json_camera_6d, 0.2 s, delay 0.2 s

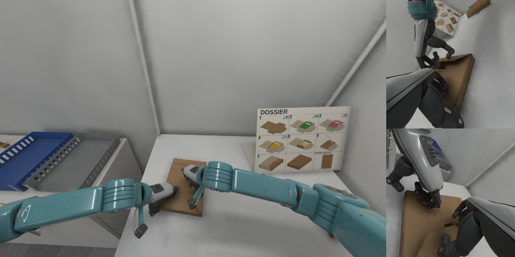R -6 228 541, -1 78 63, -55 -53 65, 30, tips 16 16 107, 16 78 107, 6 44 74. L -104 283 510, -3 79 61, -69 42 -58, 30, tips 16 -16 107, 16 -79 107, 6 -43 74. Base. Camera 1421, 0 -77 -64
{"right": {"position": [-0.006, 0.228, 0.541], "rotation": [-0.834, 0.339, -0.437, -0.552, -0.526, 0.646], "gripper": 0.030, "thumb": [0.016, 0.016, 0.107], "index": [0.016, 0.078, 0.107], "middle": [0.006, 0.044, 0.074]}, "left": {"position": [-0.104, 0.283, 0.510], "rotation": [0.721, 0.437, -0.537, -0.692, 0.424, -0.585], "gripper": 0.030, "thumb": [0.016, -0.016, 0.107], "index": [0.016, -0.079, 0.107], "middle": [0.006, -0.043, 0.074]}, "base": [0.000, 0.000, 0.000]}

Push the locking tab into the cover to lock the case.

{"right": {"position": [-0.005, 0.239, 0.554], "rotation": [-0.934, 0.224, -0.277, -0.354, -0.496, 0.793], "gripper": 0.030, "thumb": [0.016, 0.016, 0.107], "index": [0.016, 0.078, 0.108], "middle": [0.006, 0.044, 0.074]}, "left": {"position": [-0.109, 0.286, 0.514], "rotation": [0.720, 0.438, -0.538, -0.693, 0.415, -0.589], "gripper": 0.031, "thumb": [0.016, -0.015, 0.107], "index": [0.016, -0.081, 0.108], "middle": [0.006, -0.043, 0.074]}, "base": [0.000, 0.000, 0.000]}
